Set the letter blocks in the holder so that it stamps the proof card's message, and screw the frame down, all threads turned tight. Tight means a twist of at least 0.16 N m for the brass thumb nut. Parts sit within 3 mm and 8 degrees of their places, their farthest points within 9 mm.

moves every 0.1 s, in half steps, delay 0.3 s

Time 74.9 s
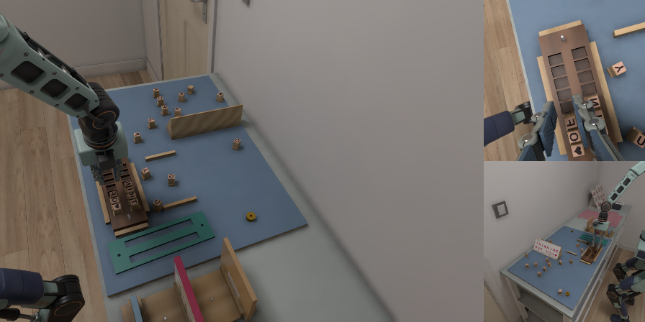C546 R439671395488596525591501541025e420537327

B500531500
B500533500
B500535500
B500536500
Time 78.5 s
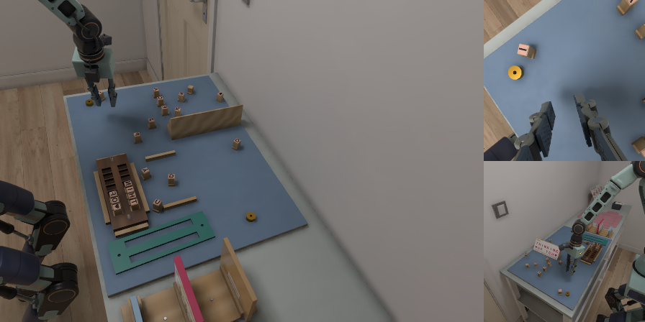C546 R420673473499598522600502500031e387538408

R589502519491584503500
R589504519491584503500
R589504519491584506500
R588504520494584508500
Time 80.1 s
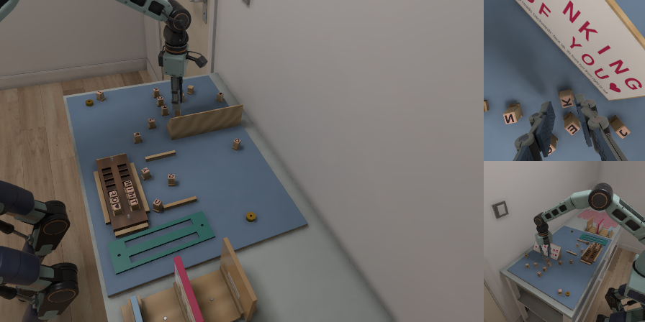C546 R471677484500600500493500400031e406567441

R501534498
R500532500
R500524500500500500480
hold
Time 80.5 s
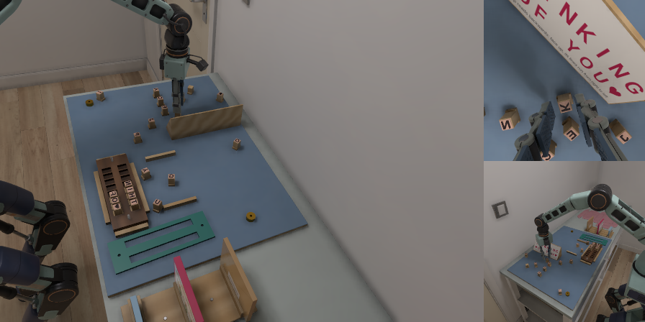C546 R472680483500600500491500400031e407568441

hold
hold
R500500500
hold
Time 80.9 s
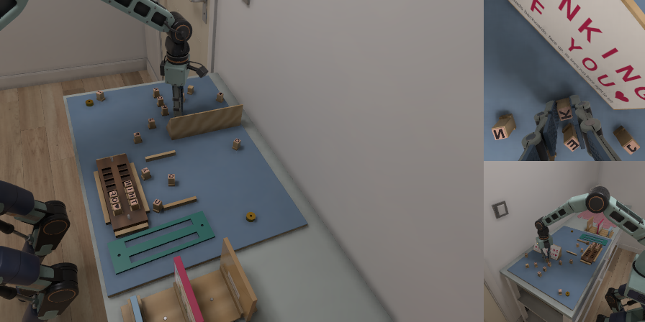C546 R472684483500600500491500400017e408571442

R500498500500500500493
R500488500500500500504
R500476500
R498458496500498500500
R497442491500494500500
R492430473500482500500
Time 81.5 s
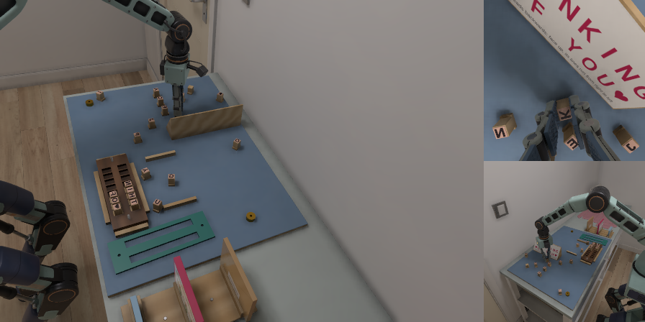C546 R472683483500600500491500400017e408570441

R484426453499468502500
R478438429499450502500
R473460412499434502500
R469478402499426502500
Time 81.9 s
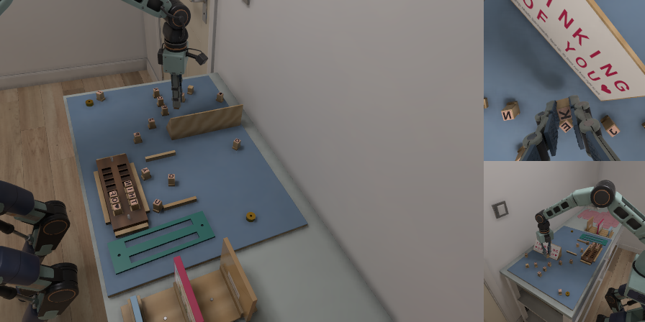C546 R471671480500600500498500400017e404563437

R467490398499422502500
R466498400499422502500
R467502403499422502500
R468506401501420503500
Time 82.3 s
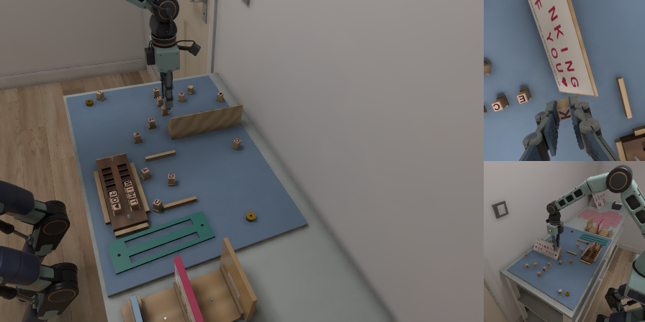C546 R465661462501600500543500410017e398549423

R469508402499422502500
R469512402499422502500
R469514402499422502500
R469516399499422502500
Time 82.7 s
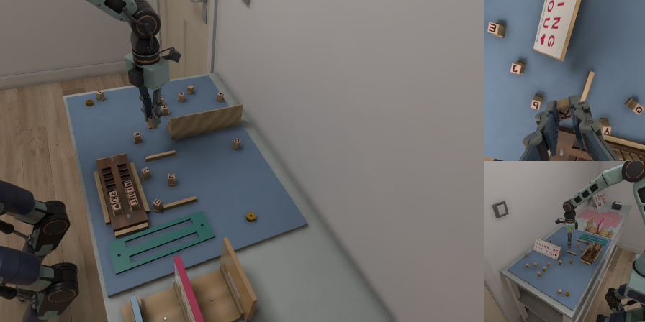C546 R458662440501600501586500450017e393541409

R469520407499428502500
R473524422500440500500
R480526441500456500500
R489524463499474502500
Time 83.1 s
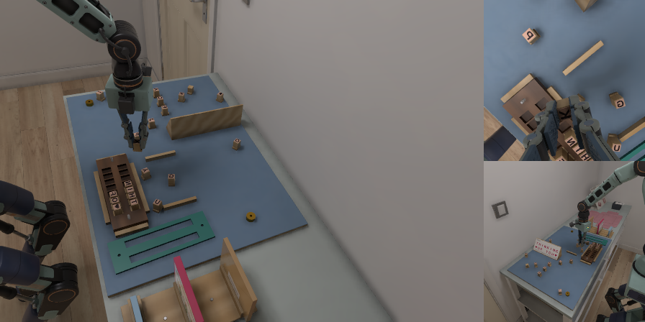C546 R452665418500600500600500506017e388537397

R496522485499488502500
R499516497
hold
hold
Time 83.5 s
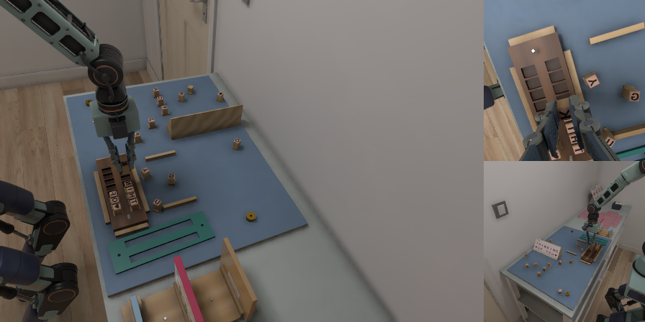C546 R447670404500600501592500540017e387537391

R500500500
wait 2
R501514496499500497500
R502526494499502497500
R499530497
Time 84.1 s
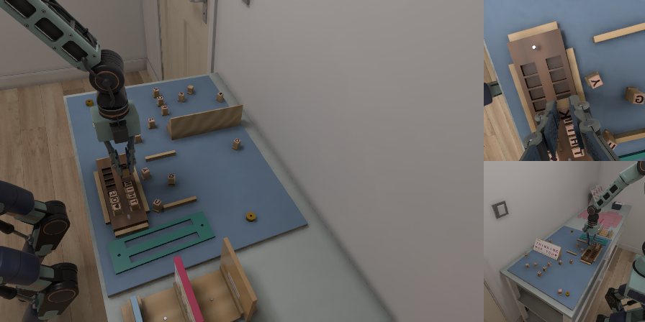C546 R447672404500600500591500541017e389538391

R500526500
R500520500
R500516500
R500514500
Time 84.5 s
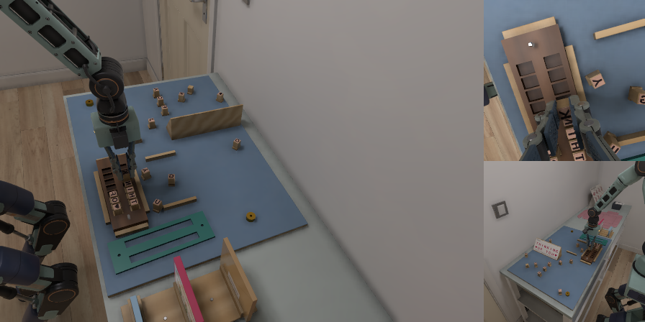C546 R447677403501600500591499540017e392539391

R500512500
R500508500
hold
hold
